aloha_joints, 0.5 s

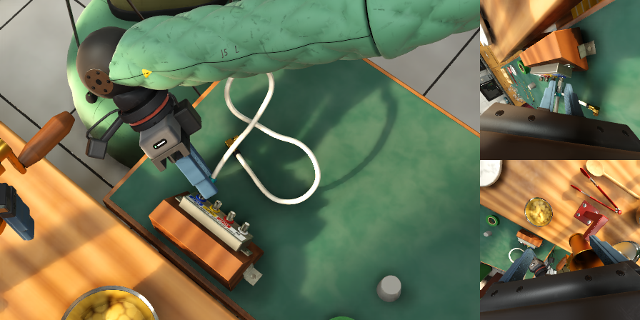R joints 100 33 -69 95 102 -116 66, 758 -121 1108, 0 0 -100, 0 -100 0, 110. L joints 112 27 -115 132 68 -102 25, 613 95 818, 53 46 -71, -79 -4 -61, 18. Torso joints 452. Camera 1021 156 1812, -40 -1 -92, 8 100 -5
[1.949, 0.471, -2.013, 2.311, 1.182, -1.784, 0.438, 0.17, 1.753, 0.584, -1.202, 1.657, 1.773, -2.017, 1.146, 1.00, 0.452]

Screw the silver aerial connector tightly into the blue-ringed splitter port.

[1.763, 0.706, -1.743, 2.059, 1.876, -1.539, 0.624, 0.17, 1.753, 0.584, -1.201, 1.656, 1.773, -2.017, 1.146, 1.00, 0.452]
